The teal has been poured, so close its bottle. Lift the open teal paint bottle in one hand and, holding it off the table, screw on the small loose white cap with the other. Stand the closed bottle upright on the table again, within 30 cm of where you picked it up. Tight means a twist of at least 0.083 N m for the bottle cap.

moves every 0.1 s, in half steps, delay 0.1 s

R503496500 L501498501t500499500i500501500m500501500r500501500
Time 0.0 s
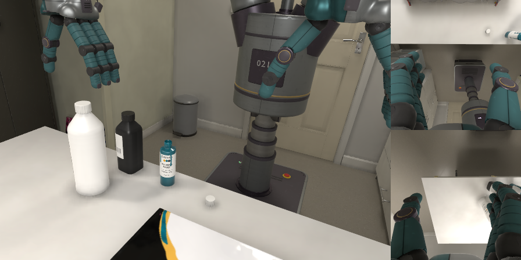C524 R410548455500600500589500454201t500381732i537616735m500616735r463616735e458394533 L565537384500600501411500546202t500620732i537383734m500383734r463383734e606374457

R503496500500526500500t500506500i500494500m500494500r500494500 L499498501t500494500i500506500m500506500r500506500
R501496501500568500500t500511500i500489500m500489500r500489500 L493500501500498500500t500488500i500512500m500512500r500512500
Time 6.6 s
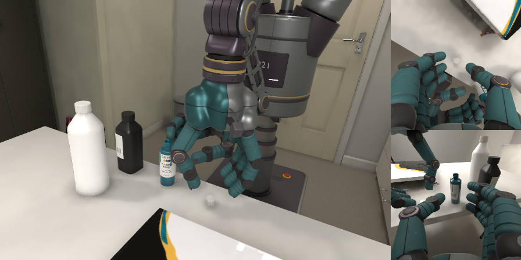C524 R496590415433518428426500568062t500453731i537544735m500544734r463545735e513469470 L512589384500600500401500484056t500544732i537459735m500460735r463460735e558425452

R482514478494500503500t500499500i500500501m500500501r500500501 L501520501t500495499i500503499m500503499r500503499
R482510478494498503500m500499500 L501518501t500500501i500501500m500501500r500501500
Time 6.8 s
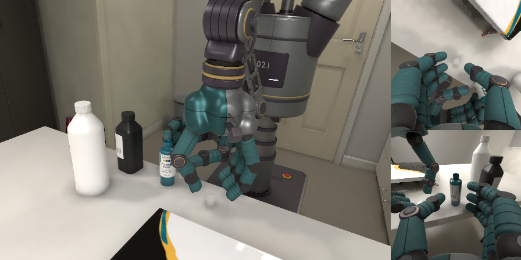C524 R494591412433516427426499568063t500453732i537544734m500545735r463545734e513473470 L512592384500600500401500484049t500540732i537463735m500463735r463463735e558427452

R480508478496498504500t500499500r500499500 L501520501t500499500
R478506479496500504500r500499500 L501518501500498500500
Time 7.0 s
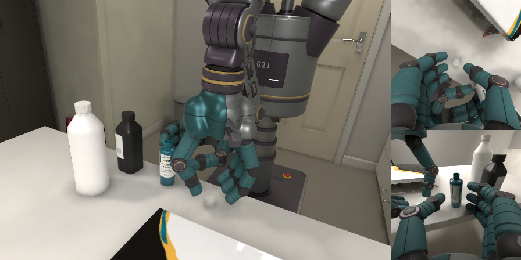C524 R492593410433513427426500568062t500453731i537544735m500544735r463545735e513475471 L512594384500600500401500484045t500538731i537464734m500464734r463464734e558428451

R481502482497500503500 L501516501
R486500485497498503500 L499510501
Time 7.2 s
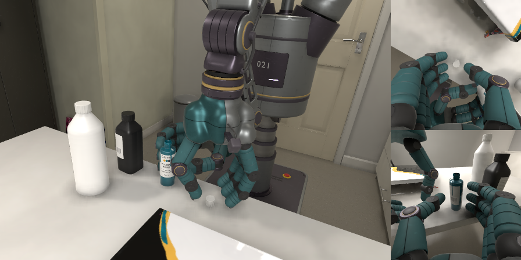C524 R489594407433510427426500568062t500453731i537544735m500544735r463544735e514478471 L513597384500600500401500483047t500539732i537464735m500464735r463464735e557431451

R491498490 L500508503e506518489
R495498494 Le506514489
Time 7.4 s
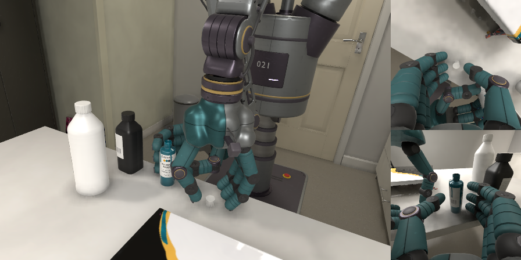C524 R487594405433508427426500568062t500453731i537544735m500544735r463544735e514479471 L512598384500600500401500483047t500538732i537464735m500464735r463464735e557432451

R499496499500500500500
L503498503
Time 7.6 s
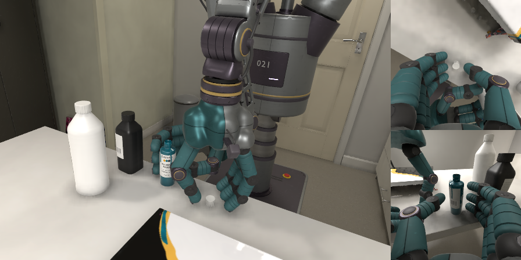C524 R487594404433508426426500567062t500453731i537544735m500544735r463544735e514480471 L512599384500600500401500483047t500538732i537464735m500464735r463464735e558432450

hold
hold
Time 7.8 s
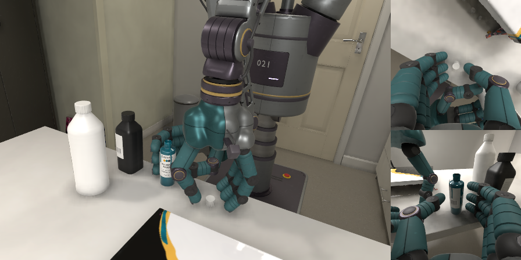C524 R487595404433508426426500567062t500453731i537544735m500544735r463544735e514480471 L512599384500600500401500483047t500538732i537464735m500464735r463464735e558433450

hold
hold
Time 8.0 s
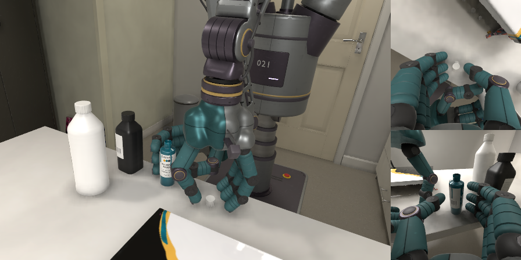C524 R487595404433508426426500567062t500453731i537544735m500544735r463544735e514480471 L512599384500600500401500483047t500538732i537464735m500464735r463464735e558432450

L501500501
L501504501
L501508501
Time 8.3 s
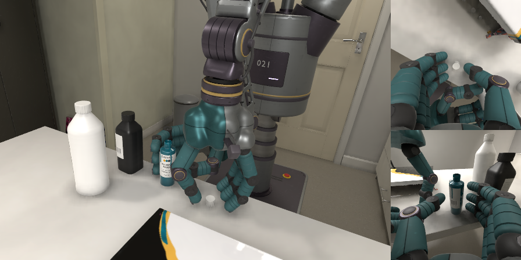C524 R487594404433508426426500567062t500453731i537544735m500544735r463544735e514480471 L512599384500600500401500483047t500538732i537464735m500464735r463464735e558433450

L500506503
L501496501
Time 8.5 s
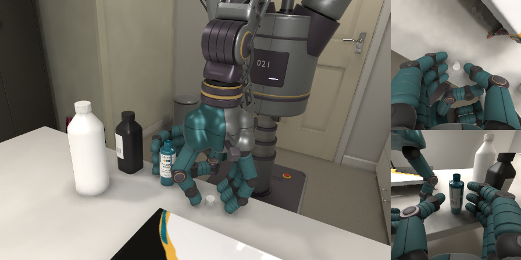C524 R487595404433508426426500567062t500453731i537544735m500544735r463544735e514480471 L513600384500600500401500483046t500538732i537464735m500464735r463464734e558434449

hold
hold
hold
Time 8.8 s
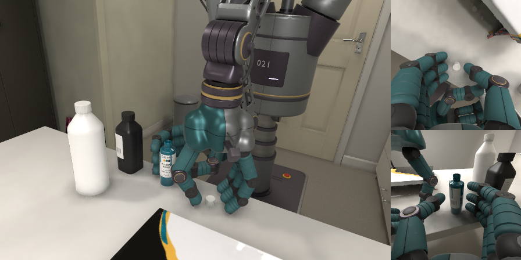C524 R487595404433508426426500567062t500453731i537544735m500544735r463544735e514480471 L513600384500600500401500483046t500538732i537464735m500464735r463464735e558434449

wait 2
Ri500498500m500499500r500499500 Li500501500m500501500r500501500
R499496501i500498499 L499498501t500499500
R497496503t500505499i500496499m500496499r500496499 L499498499499502501500t500496499i500502499m500502499r500502499
Rt500504501i500494500m500495500r500494500 Lt500493498i500504499m500504499r500504499
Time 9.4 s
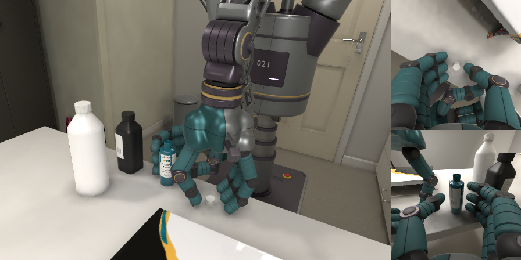C524 R487594404433508426426500567062t500453731i537543735m500544735r463543735e514480471 L512600384500600500401500483046t500538732i537465735m500464735r463464735e558434449

Rt500509501i500490500m500490500r500490500 Lt500490497i500505499m500505499r500505499
Rt500511500i500488500m500489500r500488500 Li500505499m500505499r500505499
